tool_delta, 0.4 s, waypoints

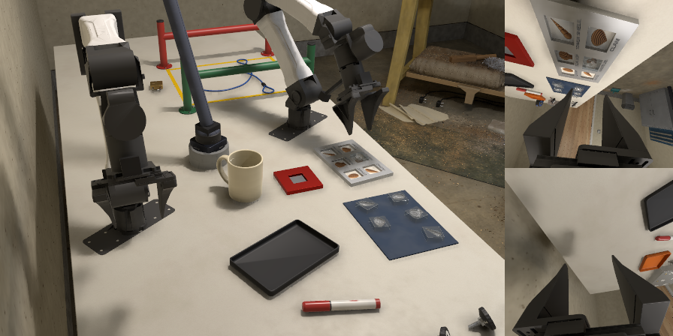R -192 553 729, 14 92 -36, 95 -2 31, 75. L 262 628 1185, 27 76 -60, 91 0 41, 53. Camera 1514, 0 53 85, 100 0 0

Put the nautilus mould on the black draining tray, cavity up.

L522498551499497501501
